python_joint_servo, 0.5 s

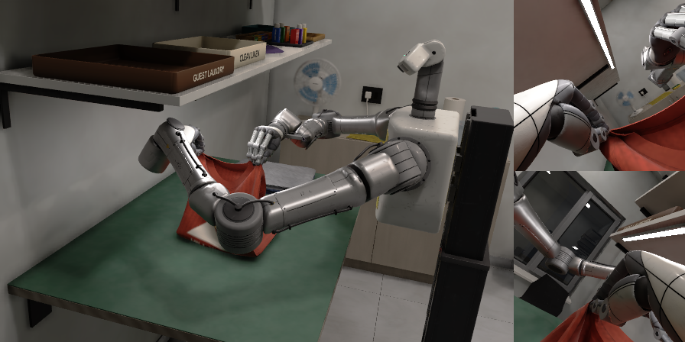R joints 63 47 -64 133 46 -17 32, 466 116 269, 5 71 -71, 5 71 71, 0, tips 19 50 132, 18 63 137, 6 54 134, -11 52 131. L joints 53 53 -30 90 141 -55 -60, 663 109 265, 5 -76 -65, -4 64 -76, 0, tips 19 -52 131, 23 -61 136, 6 -61 136, -11 -54 131. Torso joints 662. Base. Camera -4 1390 720, 33 -88 -33, -93 -37 6
right.servo_j([1.104, 0.817, -1.122, 2.316, 0.799, -0.303, 0.562])
right.gripper.move(0.000)
right.move_thumb(0.019, 0.050, 0.132)
right.move_index(0.018, 0.063, 0.137)
right.move_middle(0.006, 0.054, 0.134)
right.move_ring(-0.011, 0.052, 0.131)
left.servo_j([0.926, 0.923, -0.520, 1.576, 2.459, -0.967, -1.055])
left.gripper.move(0.000)
left.move_thumb(0.019, -0.052, 0.131)
left.move_index(0.023, -0.061, 0.136)
left.move_middle(0.006, -0.061, 0.136)
left.move_ring(-0.011, -0.054, 0.131)
torso.move(0.662)
base.move(0.000, 0.000, 0.000)

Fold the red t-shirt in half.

right.servo_j([1.107, 0.802, -1.122, 2.310, 0.795, -0.314, 0.565])
right.gripper.move(0.001)
right.move_thumb(0.021, 0.075, 0.120)
right.move_index(0.021, 0.039, 0.127)
right.move_middle(0.006, 0.048, 0.130)
left.servo_j([0.919, 0.926, -0.512, 1.570, 2.466, -0.976, -1.062])
left.move_thumb(0.021, -0.073, 0.120)
left.move_index(0.021, -0.042, 0.128)
left.move_middle(0.006, -0.050, 0.130)
base.move(0.000, -0.062, 0.002)
